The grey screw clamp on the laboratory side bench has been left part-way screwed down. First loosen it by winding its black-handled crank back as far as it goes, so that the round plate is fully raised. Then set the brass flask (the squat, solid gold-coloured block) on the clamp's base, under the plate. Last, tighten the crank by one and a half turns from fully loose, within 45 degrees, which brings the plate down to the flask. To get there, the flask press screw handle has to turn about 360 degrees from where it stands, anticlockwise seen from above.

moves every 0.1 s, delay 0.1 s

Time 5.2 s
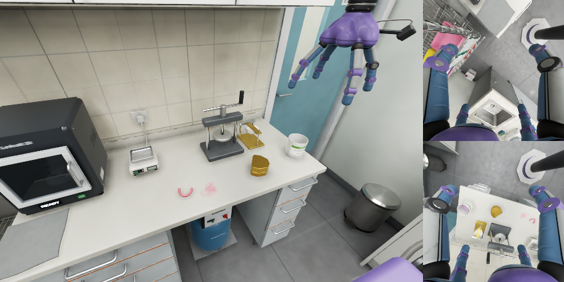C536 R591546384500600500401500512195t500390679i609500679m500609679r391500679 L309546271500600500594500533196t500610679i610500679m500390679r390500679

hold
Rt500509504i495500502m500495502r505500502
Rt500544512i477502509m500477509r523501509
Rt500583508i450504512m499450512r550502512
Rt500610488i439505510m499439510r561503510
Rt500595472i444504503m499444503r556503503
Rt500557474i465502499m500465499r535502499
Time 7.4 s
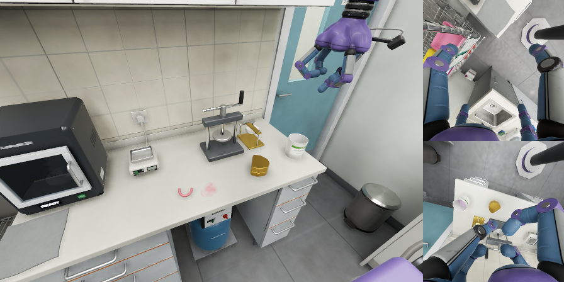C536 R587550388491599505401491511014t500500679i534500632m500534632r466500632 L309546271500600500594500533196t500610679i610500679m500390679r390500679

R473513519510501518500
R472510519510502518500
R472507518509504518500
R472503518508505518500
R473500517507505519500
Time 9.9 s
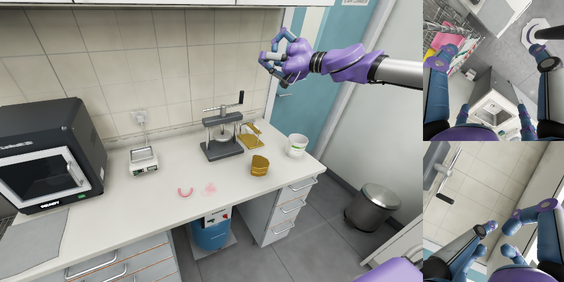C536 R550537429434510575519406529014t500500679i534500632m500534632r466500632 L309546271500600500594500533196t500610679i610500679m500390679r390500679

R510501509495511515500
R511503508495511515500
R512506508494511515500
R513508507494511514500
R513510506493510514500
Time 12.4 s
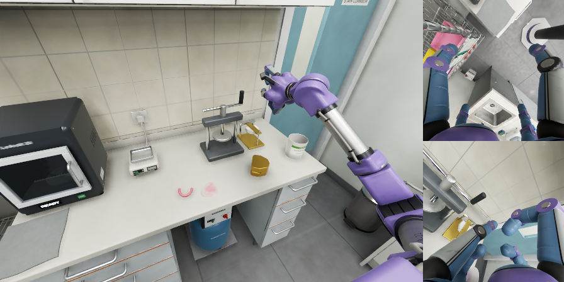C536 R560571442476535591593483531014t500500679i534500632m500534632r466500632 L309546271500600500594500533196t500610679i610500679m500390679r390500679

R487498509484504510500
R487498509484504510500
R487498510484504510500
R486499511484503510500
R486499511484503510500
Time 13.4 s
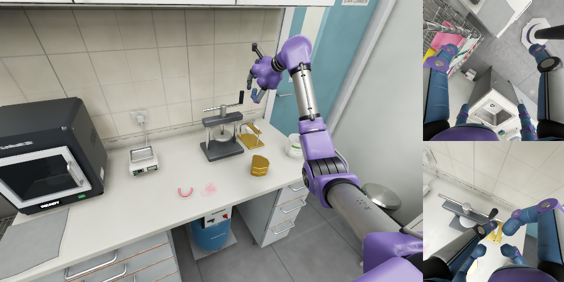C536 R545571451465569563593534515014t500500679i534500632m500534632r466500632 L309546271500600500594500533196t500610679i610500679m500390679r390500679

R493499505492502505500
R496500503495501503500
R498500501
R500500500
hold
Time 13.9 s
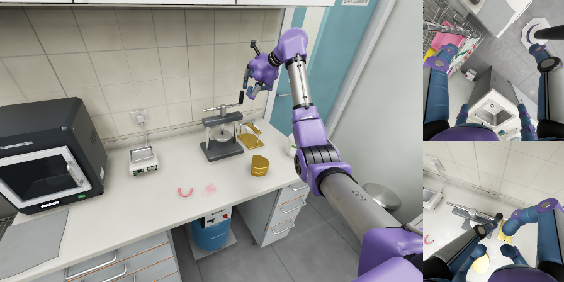C536 R542571453460573555590543508014t500500679i534500632m500534632r466500632 L309546271500600500594500533196t500610679i610500679m500390679r390500679

hold
R500505500
R500513500
R501519501
R501521501
R500520500
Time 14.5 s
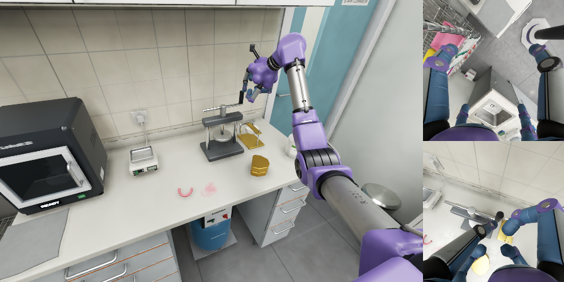C536 R542576453460573556590543508014t500500679i534500632m500534632r466500632 L309546271500600500594500533196t500610679i610500679m500390679r390500679

R500519500
R501513504
R501507509
R499501516
R497500521
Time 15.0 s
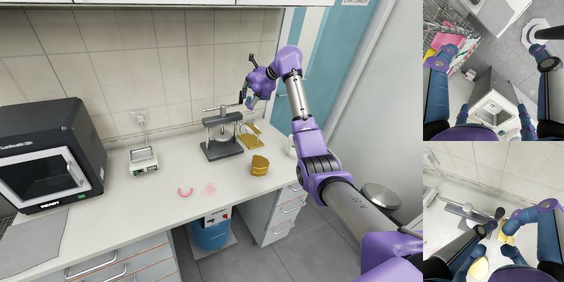C536 R542583455460573556590543508014t500500679i534500632m500534632r466500632 L309546271500600500594500533196t500610679i610500679m500390679r390500679

R494500525
R492500527500501500500
R487499526
R483499525t500498501
R479500523502501500500
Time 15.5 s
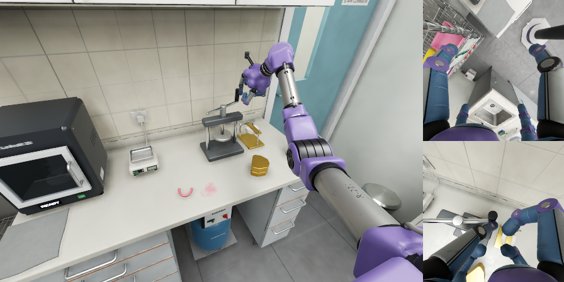C536 R539584468460573555590543508013t500502678i534500632m500534632r466500632 L309546271500600500594500533196t500610679i610500679m500390679r390500679

R477500520503501501500
R475500517504501502500t500497502
R473500514505500503500t500496502
R472500510505500503500
R470500507505501503500
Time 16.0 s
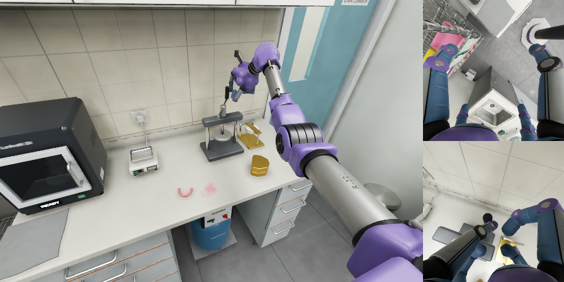C536 R527584478458570558589545510014t500501678i534500632m500534632r466500632 L309546271500600500594500533196t500610679i610500679m500390679r390500679

R469500503
R469500500
R470500496500500499500
R470500493498500498500
R471501489496500497500t500497502
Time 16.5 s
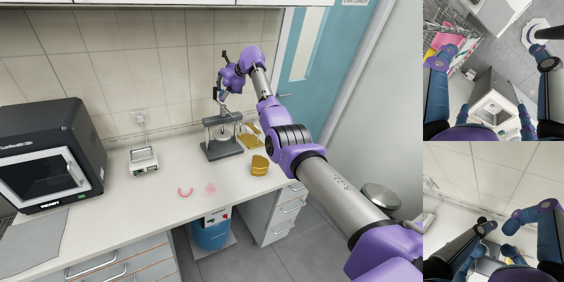C536 R512583479457567561588547511015t500500679i534500632m500534632r466500632 L309546271500600500594500533196t500610679i610500679m500390679r390500679

R472501486495500497500
R475501482496500497500
R478500479497500498500
R481501476498500498500t500498501
R484502474
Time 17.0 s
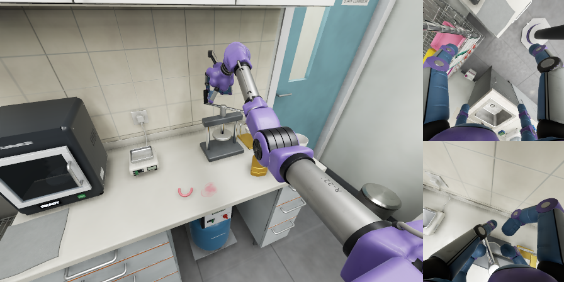C536 R498583471460572557590544508016t500499680i534500632m500534632r466500632 L309546271500600500594500533196t500610679i610500679m500390679r390500679

R487502472
R491502472
R495502471t500499500
R499502470
R503502470t500501499
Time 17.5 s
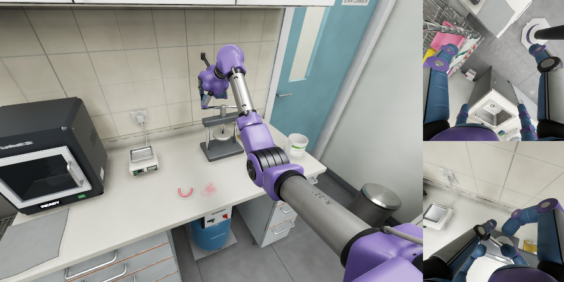C536 R492583457461572557590543508018t500497681i534500632m500534632r466500632 L309546271500600500594500533196t500610679i610500679m500390679r390500679

R507502470t500502498
R510501471t500503498
R514501473
R518501476
R521501478t500502499
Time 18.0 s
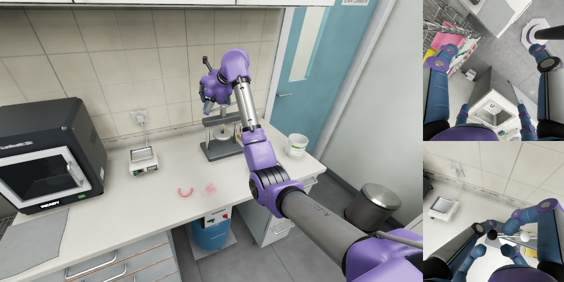C536 R496583442461572557590543508017t500498679i534500632m500534632r466500632 L309546271500600500594500533196t500610679i610500679m500390679r390500679

R524500480
R525500483t500503499
R528500487
R530500490
R531500494t500504498
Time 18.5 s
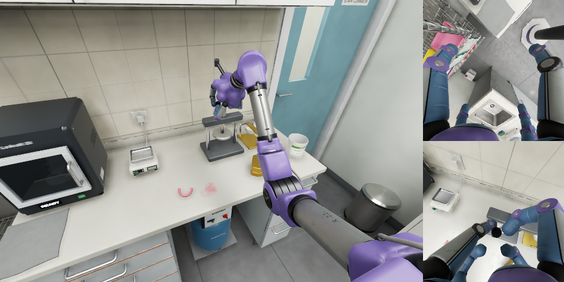C536 R507583432461572557590543508017t500498680i534500632m500534632r466500632 L309546271500600500594500533196t500610679i610500679m500390679r390500679

R531501497t500504498
R531500501t500505498
R531500505
R530500509t500505497
R529500512499500500500t500505497
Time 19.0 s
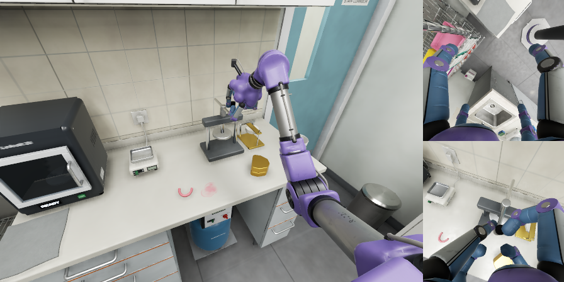C536 R523583431461573556590543508016t500499680i534500632m500534632r466500632 L309546271500600500594500533196t500610679i610500679m500390679r390500679

R527500515t500505497
R525500518t500503498
R522500522
R520500524t500502499
R516500526t500501499
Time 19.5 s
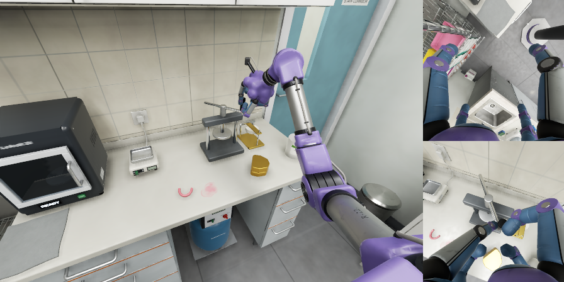C536 R536583439460573555590543508013t500501678i534500632m500534632r466500632 L309546271500600500594500533196t500610679i610500679m500390679r390500679

R513500528
R508500527
R504500525
R502500521t500502499
R501500517
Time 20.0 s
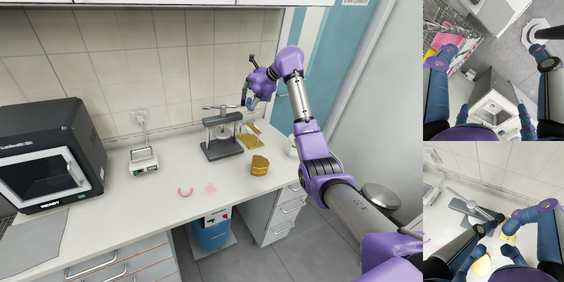C536 R542584452460574554590543508015t500499679i534500632m500534632r466500632 L309546271500600500594500533196t500610679i610500679m500390679r390500679

R500500513
R498499511
R497500507
Rt500497502 L500500500
R499500501
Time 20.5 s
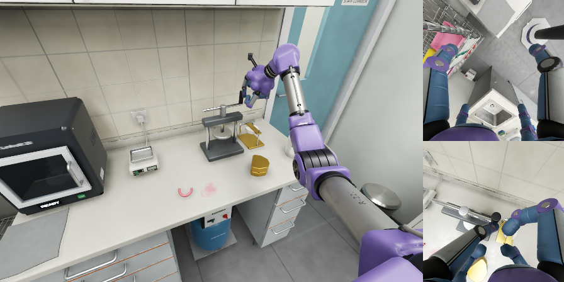C536 R542583459460574555590543508009t500505675i534500632m500534632r466500632 L309546271500600500594500533196t500610679i610500679m500390679r390500679

Rt500494504
Rt500493504
R501495496501500500500t500492504
R504488487501501498500
R508481476502502495500t500492504
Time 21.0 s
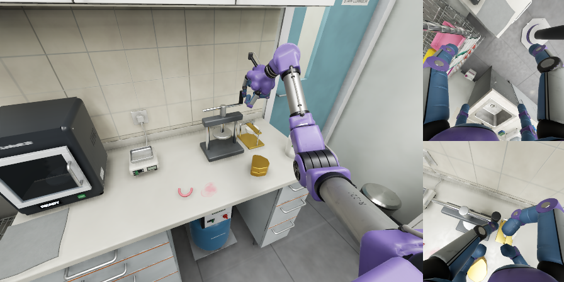C536 R543582458461573556590542507014t500501678i534500632m500534632r466500632 L309546271500600500594500533196t500610679i610500679m500390679r390500679

R511478467504503491500t500499501
R512482461506503488500t500502499 L500500500
R512492457507503485500
R512501454508503483500
R512507453508503483500
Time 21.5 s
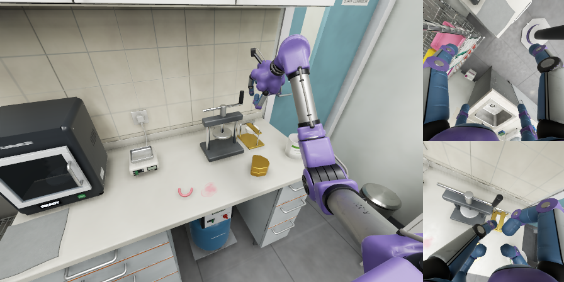C536 R549574439480573566597522506015t500499679i534500632m500534632r466500632 L309546271500600500594500533196t500610679i610500679m500390679r390500679

R512510453508503483500
R512512454508503483500
R511515457508502483500
R509519461508502483500
R506525469509501483500
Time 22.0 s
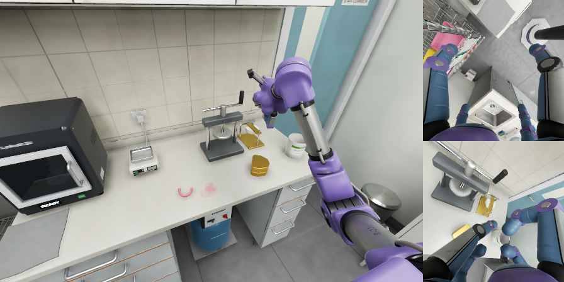C536 R556580416504563578600491502015t500500679i534500632m500534632r466500632 L309546271500600500594500533196t500610679i610500679m500390679r390500679

R502531476510500484500
R501534480510499484500
R500535482510499484500
R500537483510499484500
R500540484510499485500
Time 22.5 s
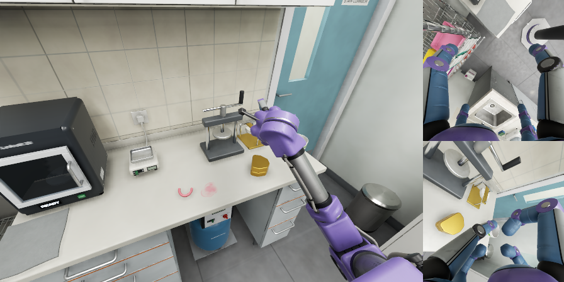C536 R557596405520544587593462498015t500500679i534500632m500534632r466500632 L309546271500600500594500533196t500610679i610500679m500390679r390500679

R500542484510498485500
R500545484510498484500
R500545485509498484500
R500543486509498486500
R501538488508498488500
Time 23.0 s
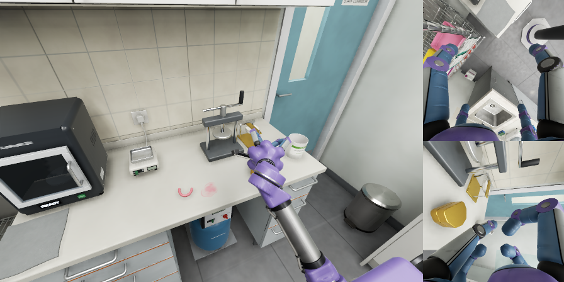C536 R557617397527523594579439493015t500499679i534500632m500534632r466500632 L309546271500600500594500533196t500610679i610500679m500390679r390500679

R500530490506498490500
R499521494504498493500
R500511497
hold
R500500500
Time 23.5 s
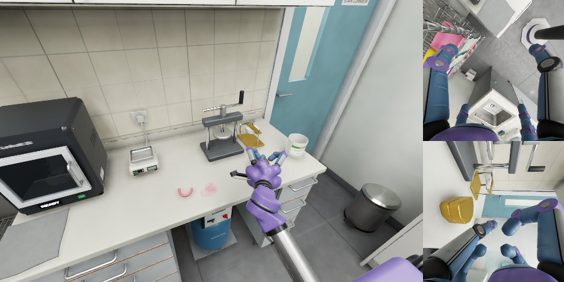C536 R557628393527512596570430490015t500499679i534500632m500534632r466500632 L309546271500600500594500533196t500610679i610500679m500390679r390500679

hold
Rt500497502i501500503m500501503r500500503
Rt500475509i508500520m500508520r492500520
Rt500437512i533500542m500533542r467500542
Rt500411503i562500543m500562543r437500543
Rt500416491i562500527m500562527r438500527
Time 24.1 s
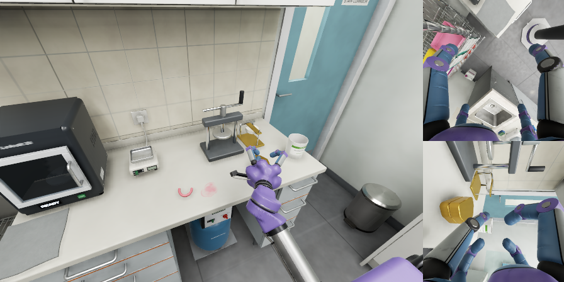C536 R557628393527513596570430490072t500459691i551500663m500551663r449500663 L309546271500600500594500533196t500610679i610500679m500390679r390500679

Rr459500508
Rt500477492i522500499m500522499r479500499
Rt500493497
hold
Rt500499500
